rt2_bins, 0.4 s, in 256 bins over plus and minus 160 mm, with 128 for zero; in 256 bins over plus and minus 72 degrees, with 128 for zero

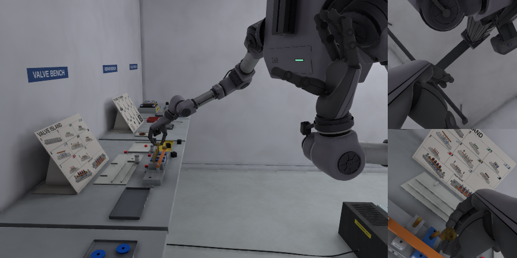R 377 -603 146, 0 0 -100, 97 -23 0, 19, tips 16 29 124, 22 64 125, 5 62 125, -12 43 56, -28 40 51. L 244 277 573, 76 -17 62, 61 -13 -78, 96, tips 15 12 123, 26 -105 124, 5 -106 125, -16 -106 122, -40 -102 103. Base. Camera 559 715 545, -26 -94 -24, -96 27 1

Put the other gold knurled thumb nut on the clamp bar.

0 137 153 124 128 127 157 246 128 131 127 127 127 128 128 127 128 128 128 128 128 128 128 128 128 128 128 128 128 0 128 128 128 128 128 128 128 128 128 128 128 128 128 128 128 128 128 128
